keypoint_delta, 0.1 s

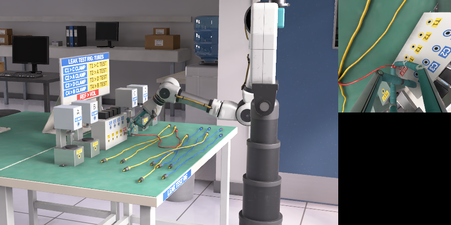R -175 521 2287, -61 76 23, -71 -65 26, 35, tips 0 53 154, 9 0 199, -10 0 200. Base. Camera 562, 0 18 98, 100 0 0

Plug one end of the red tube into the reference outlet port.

R489498504502502499497495501t500500500i483501494m518502494 B500500500
